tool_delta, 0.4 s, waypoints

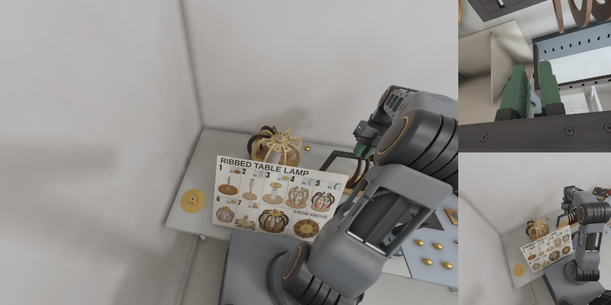R 461 481 377, -10 96 -25, 95 1 -32, 15. Base. Camera 737, 0 79 62, 100 0 0

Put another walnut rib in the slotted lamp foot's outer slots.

R513539557495500485500 B500500500
